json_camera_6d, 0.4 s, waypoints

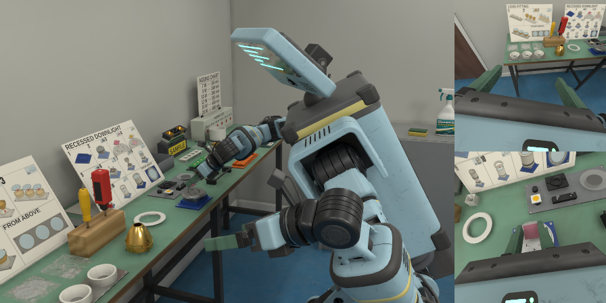R -137 115 1570, -67 58 47, 38 -28 88, 30. L 7 154 748, -79 25 57, 57 -7 82, 110. Base. Camera 647, -3 -96 -29
{"right": {"position": [-0.137, 0.115, 1.570], "rotation": [-0.644, -0.765, 0.031, 0.377, -0.282, 0.882], "gripper": 0.030}, "left": {"position": [0.007, 0.154, 0.748], "rotation": [-0.243, -0.966, 0.091, 0.570, -0.066, 0.819], "gripper": 0.110}, "base": [0.000, 0.000, 0.000]}

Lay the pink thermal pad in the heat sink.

{"right": {"position": [-0.127, 0.121, 1.565], "rotation": [-0.641, -0.766, 0.036, 0.385, -0.281, 0.879], "gripper": 0.028}, "left": {"position": [0.007, 0.154, 0.748], "rotation": [-0.243, -0.966, 0.091, 0.569, -0.066, 0.819], "gripper": 0.110}, "base": [0.000, 0.000, 0.000]}
